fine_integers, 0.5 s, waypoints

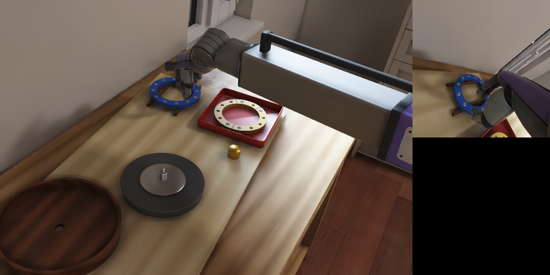R 794 -474 858, 6 -12 -99, 50 -86 13, 31, tips 15 25 122, 23 71 123, 6 70 123, -9 31 78, -18 32 70. Base. Camera 572 487 1484, 12 -77 -62, -97 -23 10
79450,-47402,85788,29066,7863,465,3080,1545,2470,12192,2340,7054,12304,597,7046,12304,-859,3122,7828,-1803,3199,7010,0,0,0

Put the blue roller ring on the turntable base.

79829,-47437,83236,29051,7863,510,3086,1538,2424,12192,2335,6997,12298,594,7051,12301,-877,3040,7686,-1779,3214,7069,2,2,0
